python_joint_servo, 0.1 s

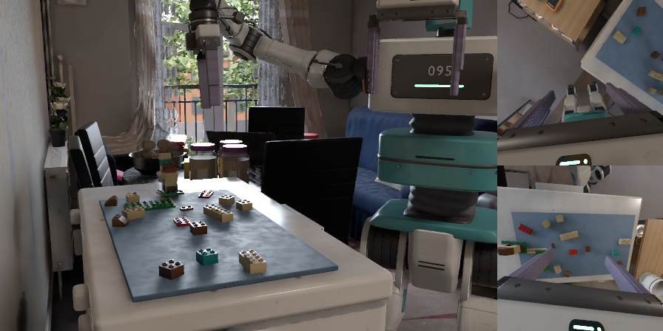R joints 29 108 -6 102 -62 105 -119, 317 -477 298, 6 11 -99, 76 64 12, 128. L joints 122 9 -83 84 121 -103 81, 373 -15 339, 0 0 -100, 0 -100 0, 128. Torso joints 380. Base. Camera 1314 152 371, -87 -46 -19, -47 88 0
right.servo_j([0.506, 1.894, -0.101, 1.782, -1.089, 1.825, -2.073])
right.gripper.move(0.128)
left.servo_j([2.124, 0.153, -1.451, 1.474, 2.110, -1.802, 1.419])
left.gripper.move(0.128)
torso.move(0.380)
base.move(0.000, 0.000, 0.000)

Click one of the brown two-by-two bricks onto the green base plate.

right.servo_j([0.643, 1.797, -0.266, 1.763, -1.175, 1.829, -1.803])
left.servo_j([2.124, 0.153, -1.451, 1.473, 2.110, -1.803, 1.419])
